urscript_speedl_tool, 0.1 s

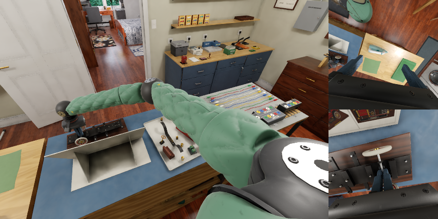R -520 717 577, 0 100 0, -89 0 -45, 4. L -760 133 -103, 0 100 0, -83 0 -56, 110. Base. Head -34 41. Camera 789, 1 66 75, 100 -1 0

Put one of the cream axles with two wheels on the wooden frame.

speedl(in_tool([-0.004, -0.006, 0.020, 0.00, 0.00, 0.00]), a=5) # right
rq_move(255) # right
speedl(in_tool([0.000, 0.000, 0.000, 0.00, 0.00, 0.00]), a=5) # left
rq_move(0) # left
set_base([0.000, 0.000, 0.00])
set_head([0.00, 0.00])
